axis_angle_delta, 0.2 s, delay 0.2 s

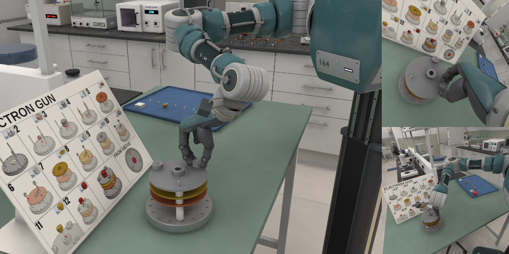R 480 -4 119, 2 2 -100, 42 -91 -1, 16, tips 14 28 125, 24 57 125, 7 60 125, -10 43 56, -22 42 51. Base. Camera 805 635 523, -40 -82 -41, -90 44 -1

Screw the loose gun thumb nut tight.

position: -0.6 0.5 0.3; rotation: 0.00 0.53 0.85 2.8; gripper: 1.9; thumb: 0.0 -0.1 0.0; index: 0.0 0.3 0.0; middle: 0.0 0.1 0.0; ring: 0.0 -0.1 0.0; little: 0.1 0.0 0.1
base: 0.0 0.0 0.0
